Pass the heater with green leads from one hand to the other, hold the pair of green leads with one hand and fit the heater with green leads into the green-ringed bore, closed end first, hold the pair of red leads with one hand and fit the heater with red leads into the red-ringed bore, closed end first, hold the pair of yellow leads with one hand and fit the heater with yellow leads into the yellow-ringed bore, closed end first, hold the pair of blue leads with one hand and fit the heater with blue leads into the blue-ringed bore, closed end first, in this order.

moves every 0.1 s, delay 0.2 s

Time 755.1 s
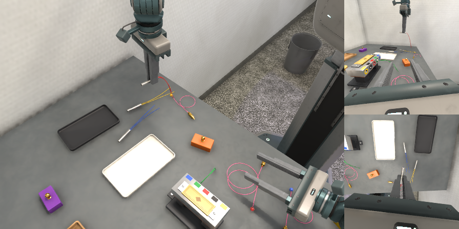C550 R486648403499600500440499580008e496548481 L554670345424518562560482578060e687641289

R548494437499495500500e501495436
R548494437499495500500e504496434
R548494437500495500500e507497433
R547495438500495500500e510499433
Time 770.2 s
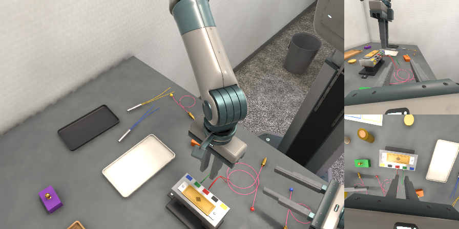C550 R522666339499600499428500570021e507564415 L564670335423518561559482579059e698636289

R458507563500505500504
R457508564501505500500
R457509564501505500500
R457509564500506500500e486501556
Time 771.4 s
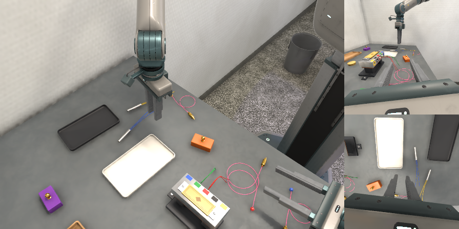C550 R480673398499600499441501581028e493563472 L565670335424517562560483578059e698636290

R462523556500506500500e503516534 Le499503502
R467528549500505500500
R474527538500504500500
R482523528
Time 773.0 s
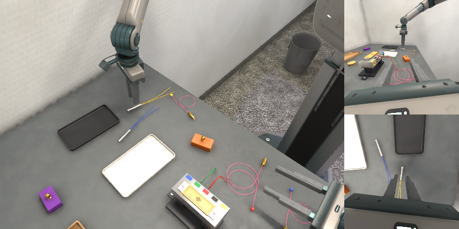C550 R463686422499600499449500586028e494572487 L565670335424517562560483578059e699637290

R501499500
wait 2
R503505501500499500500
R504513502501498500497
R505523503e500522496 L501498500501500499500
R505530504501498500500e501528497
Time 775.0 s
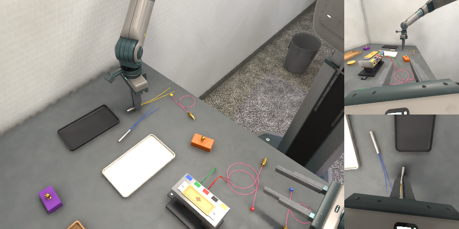C550 R465698423500600500446500584008e495581486 L564670335424517562560482578059e698637290

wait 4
R502494501
R505487501
R509474501 L502499501
R514461500 L502499501499500501500
R520448498500499500500
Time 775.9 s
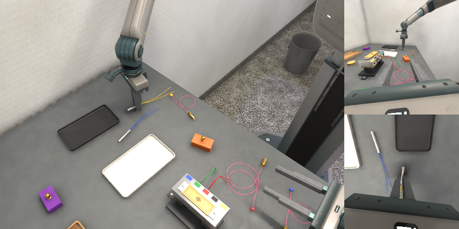C550 R465696423500600500446500584008e495580486 L564670335424517562560482578059e698637290

R525438495e502463515 Le500501501
R529433493500498499500e503459513
R531432489500497499500
R533434485500496499500
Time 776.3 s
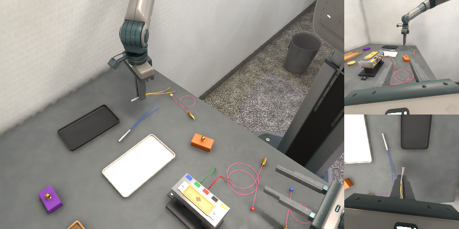C550 R472678422499600500445500584008e495569492 L565670335424517562560483578059e699637290

R534438480500496499500
R536444471501496499500
R537451463501496499500
R539460454501496499500e496475461
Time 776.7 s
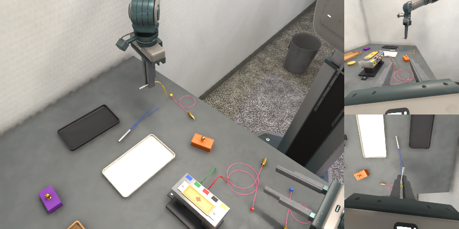C550 R482659416499600500442500582008e496558493 L565670335424517562560483578059e699637290

R540469448500496500500e496479453
R542478444500496500500e496484445
R544485441500496500500e497489440
R545490440499496499500e499492437
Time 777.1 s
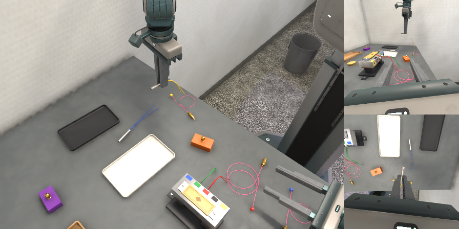C550 R493648401500600501439499579008e495551480 L565670335424517562560483578059e699637290

R545493439499496499500
R544494438499496500500
R544494438499496500500
R545494439499496500500
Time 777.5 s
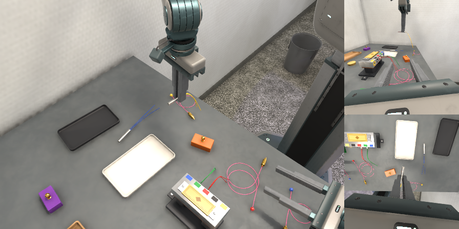C550 R507646382500600500436500576008e495548461 L565670335424517562560483578059e699637290

R545495439499496500500
R545498439499496500500e518502431
R544500439499496500500
R544504440499496500500
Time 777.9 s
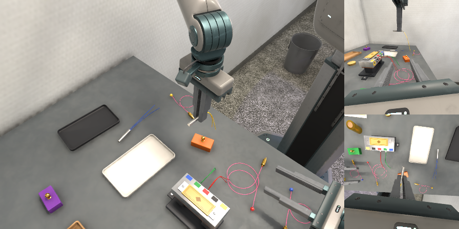C550 R520644363500600500432500574008e499548440 L565670335424517562560483578059e699637290

R543507441499496500500
R541510445499496500500
R537511450
R531509458499497500500
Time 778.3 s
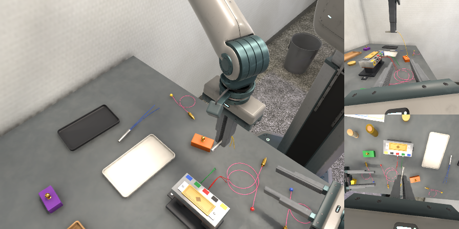C550 R532646346500600500430500571008e504550425 L565670335424517562560483578059e699637290

R525507466
R518504477
R512502485499499500500
hold
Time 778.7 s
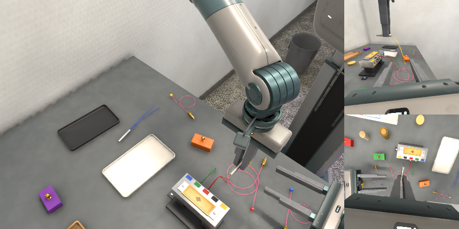C550 R542649332500600500428500569008e513555408 L565670335424517562560483578059e699637290

R503500497
hold
hold
hold
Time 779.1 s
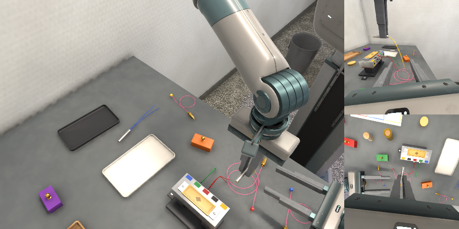C550 R543650330500600500427500569008e514555406 L565670335424517562560483578059e699637290

hold
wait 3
L497500504501498499500
L492501508503495498500
L484502515505491497500
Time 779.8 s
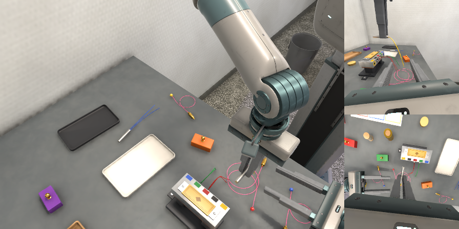C550 R543650330500600500427500569008e514555406 L565670335424517562560483578059e699637290

L476504521506488496492
L470505524506488496500
L468505525504491497497
L473505520503494498500
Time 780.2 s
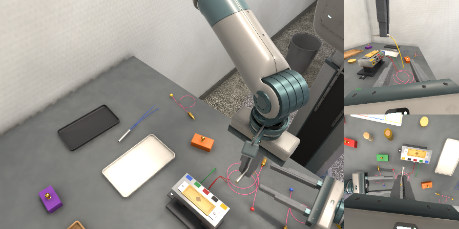C550 R543650330500600500427500569008e514555406 L560671339419517556552477582051e695640291

L480503515
L488502509
hold
hold
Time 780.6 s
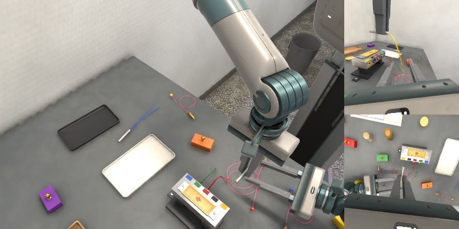C550 R543650330500600500427500569008e514555406 L551673345416517551546473585048e688642290

L500499502499500499460
L500499502499500500460
L500498501499500500461
L501499501500500500500
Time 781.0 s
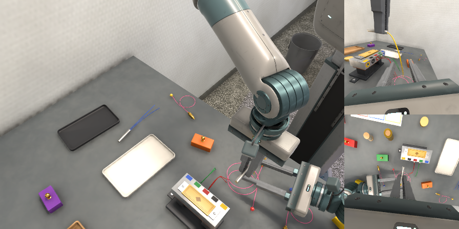C550 R543650330500600500427500569008e514555406 L550673345416517551545473585039e687642289

L501499501
hold
hold
R501504501
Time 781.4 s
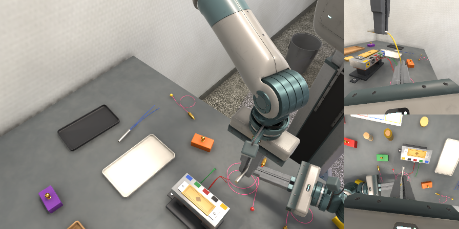C550 R543650330500600500427500569008e514555406 L550673345416517551545473585000e687642288

R501510501
R501521501 L503502501500499498500
R500531501 L505506501501498496500
R500540501500500501500 L509511501502497493500
R500546501 L512515502503496491500
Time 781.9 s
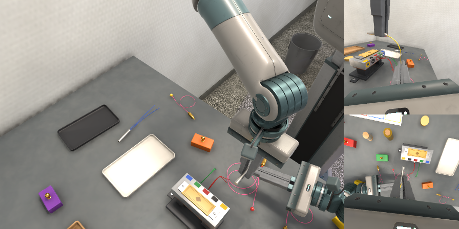C550 R543654330500600500427500569008e514559405 L551673345415518550545472585000e687641287

R500549501499500501500e505530491 L514518503503495489500e495484485
R500549501499500501500 L515520504503494488500e515506512
R500544501 L514522505503493487500e525523533
R499538500 L514525506504492485500
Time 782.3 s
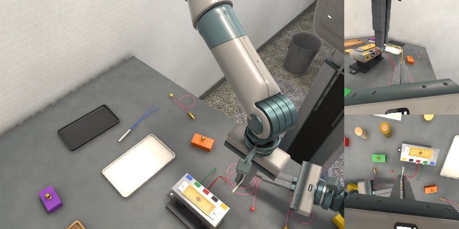C550 R543666330500600500427500569008e515566403 L553677346415523548540467586000e686636283

R498526499 L511526502503491484500e533544564
R497516498 L507525498502490485500
R496507497 L502517493e513525539
R496503496 L498510493e503513518
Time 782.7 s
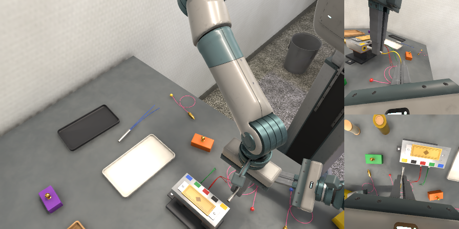C550 R543679329499600500427500569008e516574401 L557683348417532545530458586000e694647298

R496500496 L497504494e498505504
R497499498 Le497502500
L499499499e498501499
Le498501500
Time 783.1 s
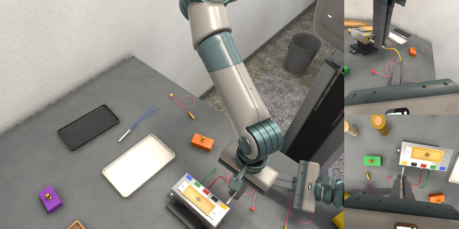C550 R541681328499600500427500569008e517576400 L557687346417537541524456587000e695650302

R500499501 Le498501500
Le498500499
Le498500499
Le498500499
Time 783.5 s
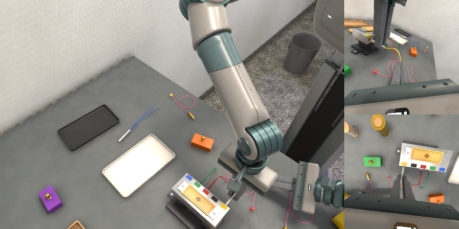C550 R541681328499600499427500569008e517575400 L557687346417537541524457587000e695650303

Le498500499
Le498500499
Le498500499
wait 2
Le500503504
R499498500499500501500 L500499501
R498498499 L499499500e499506508
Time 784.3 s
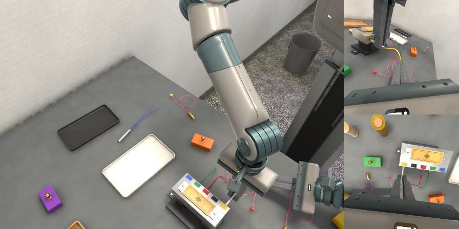C550 R541681327499600499427500569008e517576400 L557687346417537541524457587000e695650303

R497498499 L498499499e499506508
R497499498 L498499499e498507509
R498500499 L497499498e498507509
R499501499 Le498507509
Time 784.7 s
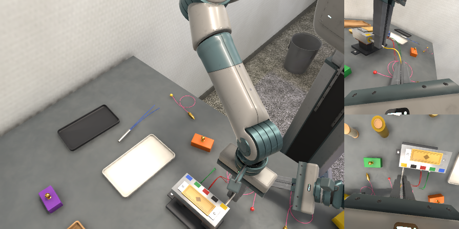C550 R540681327499600499427500569008e517575400 L556687345417537541524456587000e696652306

R500500499 L497499498
L498499498e498507510
R501498500 L498499498e498508511
R501497500 L498499498e498509513
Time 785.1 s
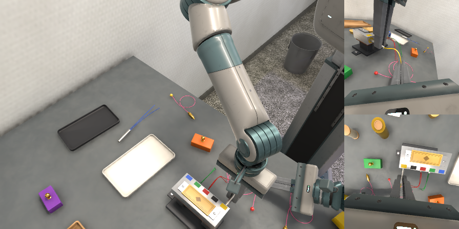C550 R540681326498600499427500569008e518576400 L555687344417537541524457587000e695654308

R500496501 L498499499e498508512
R499496502499499500500 L498499498e497508511
R498497503 L498499499e497508511
R497499503 L498499499e497508511
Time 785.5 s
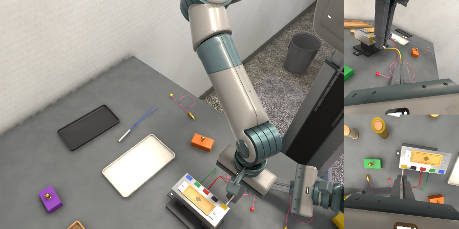C550 R540681326499600499427500568008e518576400 L554687343417537541524457587000e695656312

R498500502 L498499499e496507512
R498501501 L497499499e496507512
R498500499 L497499498
R498499498 L497499498500499499500
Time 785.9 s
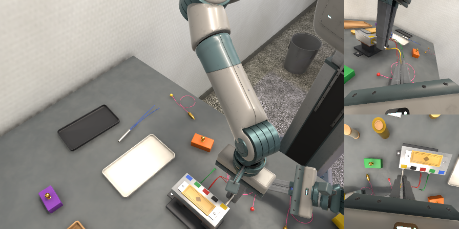C550 R540681326499600498426501568008e517576401 L554687343417537541524456587000e695658315

R497498497 L497499498
R496498497 L498499498
R495498496 L498499498
R495498496 L498499498
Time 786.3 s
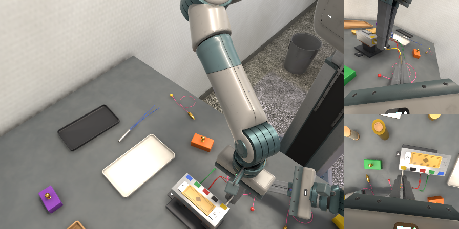C550 R539681325498600498427500568008e518576400 L553687342417538541523456587000e694660317

R495499496 L498499498
R494499495 L498499498
R494499495 L498499498
R495499495 L498499499
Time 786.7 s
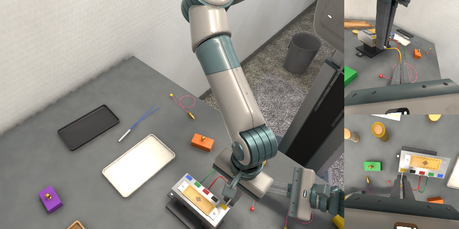C550 R537681323499600498427500568008e518577399 L552687341417538541523456587000e693660317

L498499499
R497499498
hold
hold
